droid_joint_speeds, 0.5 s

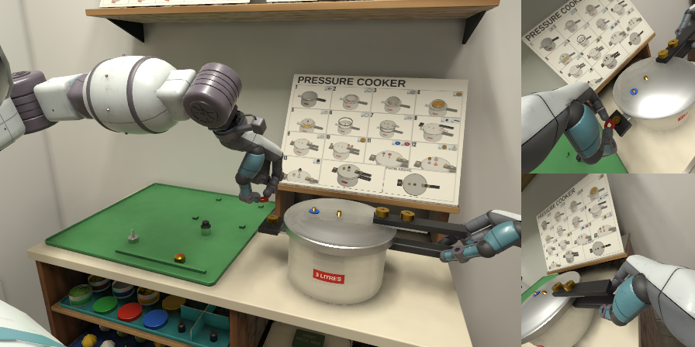R joints 98 61 -54 81 126 -58 8, 828 -326 109, -20 80 -57, 97 25 0, 11, tips 22 36 153, 23 80 154, 9 55 78. L joints 139 38 -89 117 68 -85 76, 710 27 165, -1 1 -100, -100 6 1, 7, tips 24 -37 133, 27 -75 135, 9 -55 81. Torso joints 293. Base. Camera 137 -352 455, 79 52 -32, 56 -83 1

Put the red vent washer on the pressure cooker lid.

[-0.02, 0.00, 0.00, -0.01, 0.00, 0.01, -0.01, 1.00, 0.000, 0.000, 0.000, 0.000, 0.000, 0.000, 0.000, 0.000, 0.000, -0.06, -0.30, 0.01, -0.37, -0.01, 0.16, -0.27, 1.00, 0.000, 0.000, 0.000, 0.000, 0.000, 0.000, 0.000, 0.000, 0.000, 0.010, 0.000, 0.000, 0.000]
